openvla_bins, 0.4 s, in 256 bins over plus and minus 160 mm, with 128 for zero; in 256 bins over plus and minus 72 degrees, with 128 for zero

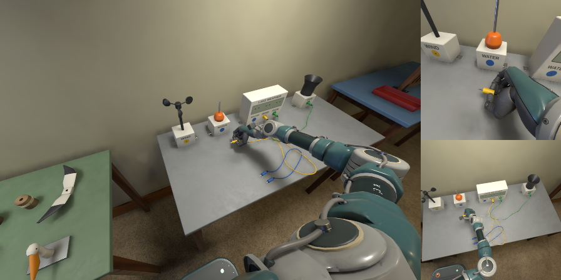R 128 13 809, -49 69 54, -28 -71 65, 2, tips 17 34 106, 18 57 108, 7 45 63, -10 41 57, -22 41 52. Base. Head -24 48. Camera 647, 0 -67 -74

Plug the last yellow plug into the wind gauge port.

123 129 127 128 132 131 0 128 128 128 129 128 127 128 128 128 128 128 128 128 128 128 128 128 128 128 128
